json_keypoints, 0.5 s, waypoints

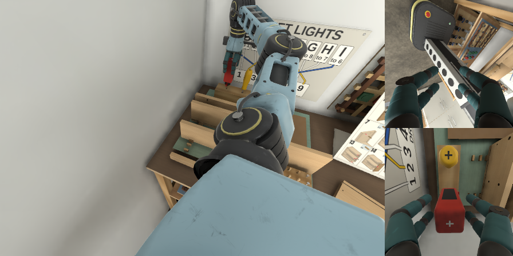R 248 -759 204, -1 0 -100, -7 100 0, 61, tips 19 -39 131, 19 39 131, -19 39 131, -19 -39 131. L 115 301 40, -28 -65 -71, 39 -75 54, 37, tips 19 27 131, 19 -26 131, -19 -27 131, -19 26 131. Base. Head -62 50. Camera 86 -69 577, 30 -57 -77, -88 -47 0
{"right": {"points": [248.5, -758.8, 324.5, 250.6, -799.6, 204.6, 244.6, -718.6, 204.4], "thumb": [18.9, -38.7, 131.0], "index": [18.6, 38.7, 130.9], "middle": [-18.6, 38.7, 130.9], "ring": [-18.6, -38.7, 131.1]}, "left": {"points": [149.2, 379.2, 125.1, 126.2, 280.1, 55.5, 104.3, 322.7, 25.2], "thumb": [18.7, 26.7, 131.4], "index": [18.6, -26.2, 130.8], "middle": [-18.6, -26.6, 131.0], "ring": [-18.6, 26.4, 131.0]}, "base": [0.0, 0.0, 0.000], "head": [-1.083, 0.873]}

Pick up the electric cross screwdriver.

{"right": {"points": [247.5, -759.3, 292.7, 250.1, -800.0, 172.8, 244.1, -718.9, 172.6], "thumb": [18.9, -38.5, 130.8], "index": [18.6, 39.0, 130.9], "middle": [-18.6, 39.0, 130.9], "ring": [-18.6, -39.0, 131.1]}, "left": {"points": [149.3, 379.3, 125.0, 126.2, 280.0, 55.5, 104.2, 322.8, 25.0], "thumb": [18.7, 26.3, 130.6], "index": [18.6, -26.2, 130.7], "middle": [-18.6, -26.1, 130.7], "ring": [-18.6, 25.6, 131.1]}, "base": [-0.1, 0.0, 0.000]}
